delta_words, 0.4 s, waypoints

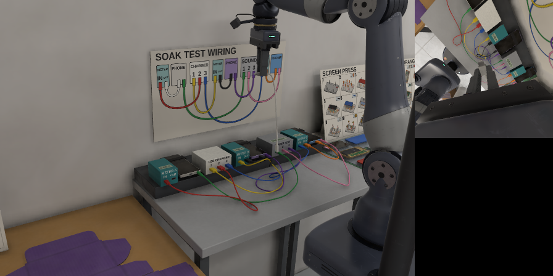R 165 222 1160, 0 100 0, -25 0 97, 15. Base. Camera 591, 0 35 94, 100 -1 0

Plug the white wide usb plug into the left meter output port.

R left 7 near 19 cw 4 close 15 B500500500
